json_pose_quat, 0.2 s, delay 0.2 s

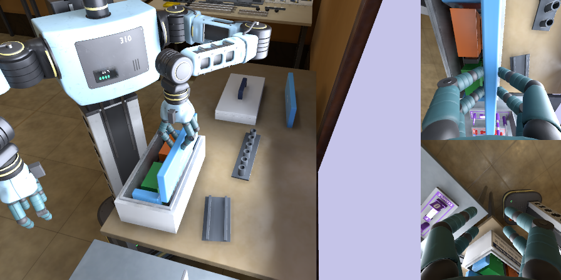R 364 -339 189, 0 0 -100, -100 6 0, 41, tips 19 -29 131, 19 29 131, -19 29 131, -19 -29 131. L 378 38 207, 3 -4 -100, 78 63 0, 15, tips 18 15 130, 19 -16 131, -19 -16 130, -19 15 130. Base. Camera 901 -250 735, -60 45 -66, 60 80 0
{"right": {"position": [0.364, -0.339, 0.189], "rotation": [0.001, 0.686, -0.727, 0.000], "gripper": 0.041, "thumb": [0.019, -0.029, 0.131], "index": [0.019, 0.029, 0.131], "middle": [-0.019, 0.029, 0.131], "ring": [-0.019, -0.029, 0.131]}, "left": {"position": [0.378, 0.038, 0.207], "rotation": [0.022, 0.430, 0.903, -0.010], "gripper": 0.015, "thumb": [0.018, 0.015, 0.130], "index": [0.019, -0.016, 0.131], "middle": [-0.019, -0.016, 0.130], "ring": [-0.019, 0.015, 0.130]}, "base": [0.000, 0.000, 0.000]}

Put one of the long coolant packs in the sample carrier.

{"right": {"position": [0.363, -0.339, 0.189]}, "left": {"position": [0.376, 0.039, 0.199], "rotation": [0.010, 0.434, 0.901, -0.008], "gripper": 0.000, "thumb": [0.019, -0.011, 0.115], "index": [0.019, 0.025, 0.102], "middle": [-0.019, 0.023, 0.103], "ring": [-0.019, -0.023, 0.103]}}
